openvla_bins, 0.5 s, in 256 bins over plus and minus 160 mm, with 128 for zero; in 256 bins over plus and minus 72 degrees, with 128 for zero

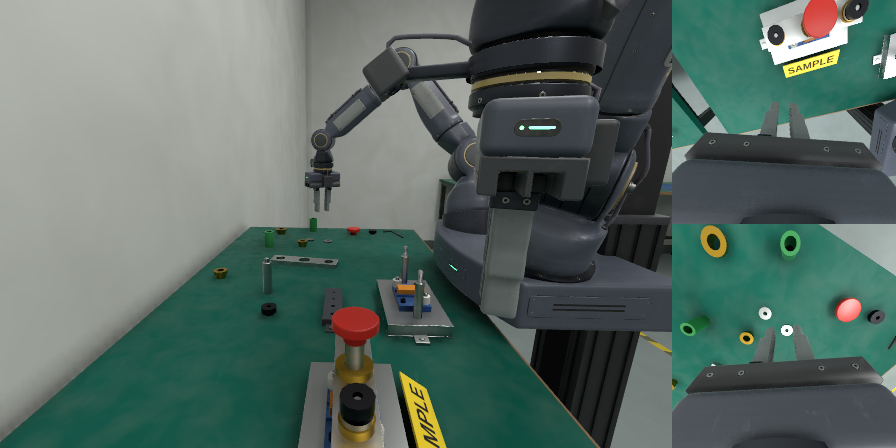R -48 -55 1091, -3 96 27, 88 -10 47, 26. L 114 47 225, -1 97 23, 37 -21 90, 15. Base. Camera 314, 1 -97 -23

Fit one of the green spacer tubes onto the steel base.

99 124 206 125 128 126 60 128 128 128 128 128 128 34 128 128 128
